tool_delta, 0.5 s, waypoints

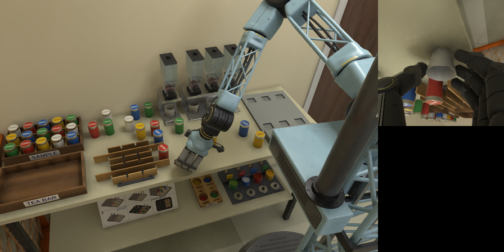R -2 916 831, -42 90 12, -23 2 -97, 46, tips 0 -36 176, 30 31 178, 0 34 178, -30 32 178. Base. Camera 962, 1 66 75, 100 -1 0

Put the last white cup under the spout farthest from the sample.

R486498471500500500483t500508498i500497499m500492499r500496499 B500500500
